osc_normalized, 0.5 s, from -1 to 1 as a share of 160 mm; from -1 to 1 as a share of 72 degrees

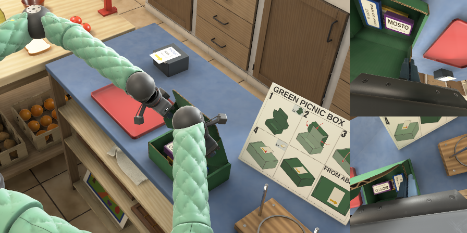R 706 -482 180, 46 -9 -88, -24 -97 -2, 2. L 742 -267 180, 52 -8 -85, 10 99 -3, 2. Base. Camera -131 -1064 1260, 55 49 -68, 67 -74 2

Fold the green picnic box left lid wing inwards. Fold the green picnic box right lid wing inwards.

[-0.149, 0.033, -0.163, -0.030, -0.217, -0.003, 1.00, -0.141, 0.019, -0.164, -0.033, -0.217, 0.005, 0.99, 0.000, 0.000, 0.000]
